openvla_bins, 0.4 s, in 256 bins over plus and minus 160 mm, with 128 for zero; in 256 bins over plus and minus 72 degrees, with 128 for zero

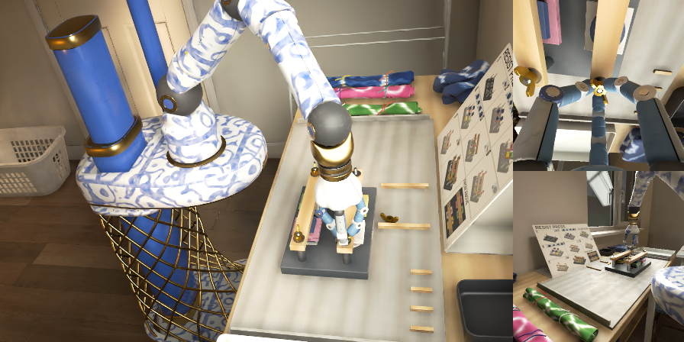R 170 122 1015, 19 80 57, 79 22 -57, 12, tips 0 -13 146, 14 8 147, -12 7 147. Base. Camera 830, -18 -79 -58

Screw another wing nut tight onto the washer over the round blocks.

129 128 124 129 128 130 1 128 124 131 134 131 131 123 131 131 128 128 128
